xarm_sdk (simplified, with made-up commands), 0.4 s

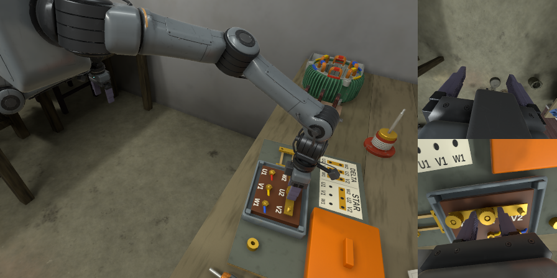R 376 -665 996, 0 0 -100, -93 -36 0, 45. L 293 260 1014, 0 0 -100, 0 -100 0, 94. Base. Camera -219 -743 1665, 61 44 -66, 62 -78 4
right.set_servo_cartesian([375.9, -665.0, 995.5, 179.9, -0.1, -68.7])
right.set_gripper_position(404)
left.set_servo_cartesian([293.2, 260.2, 1013.8, 180.0, 0.0, 0.0])
left.set_gripper_position(850)
base.move(0.0, 0.0, 0.0)

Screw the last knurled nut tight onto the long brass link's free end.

right.set_servo_cartesian([375.0, -664.8, 1003.2, 179.9, 0.0, -59.3])
left.set_servo_cartesian([292.9, 260.2, 1013.4, 180.0, 0.0, 0.0])
